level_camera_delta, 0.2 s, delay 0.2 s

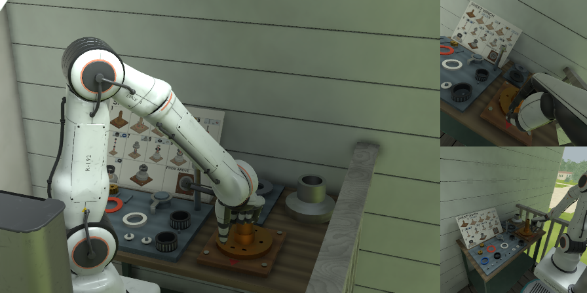R 20 847 1296, -13 98 12, 28 -7 96, 0, tips 22 53 177, 23 79 178, 9 63 89, -14 60 80, -31 59 72. Base. Camera 952, 0 42 91, 100 -1 0

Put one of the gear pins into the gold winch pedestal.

R592515535498518498500t501510497i502490497m500499500r500500500l501500500 B500500500
